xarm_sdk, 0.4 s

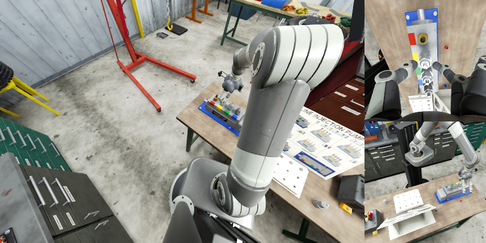R 597 99 194, 0 0 -100, 87 -50 0, 37, tips 0 -31 175, 30 125 157, 0 29 178, -30 121 161. Base. Camera 2 180 820, 46 17 -87, 35 -94 0
arm.set_servo_cartesian([596.9, 99.1, 194.3, 179.8, 0.0, 60.1])
arm.set_gripper_position(205)
arm.move_thumb(0.0, -31.2, 175.4)
arm.move_index(30.3, 124.5, 157.2)
arm.move_middle(0.0, 28.8, 177.8)
arm.move_ring(-30.3, 120.8, 160.5)
base.move(0.0, 0.0, 0.0)

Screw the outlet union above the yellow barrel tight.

arm.set_servo_cartesian([596.1, 99.1, 194.0, 179.7, 0.1, 110.3])
arm.set_gripper_position(204)
arm.move_thumb(0.0, -31.4, 175.3)
arm.move_index(30.3, 123.8, 157.1)
arm.move_middle(0.0, 28.9, 177.8)
arm.move_ring(-30.3, 124.8, 156.5)
